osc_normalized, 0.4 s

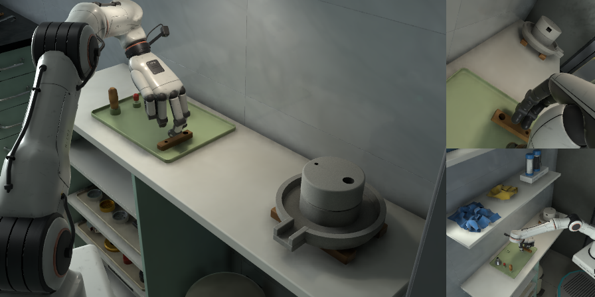R 457 492 48, 0 0 -100, 29 -96 0, 33, tips 21 39 176, 33 93 178, 9 94 178, -14 57 94, -31 55 85. Camera 92 -653 728, 35 77 -53, 91 -42 0

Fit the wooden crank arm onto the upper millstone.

[0.110, -0.101, 0.037, 0.000, 0.000, 0.000, 0.52, 0.000, 0.000, 0.000, 0.000, 0.000, 0.000, 0.000, 0.000, 0.000, 0.000, 0.000, 0.000, 0.000, 0.000, 0.000]
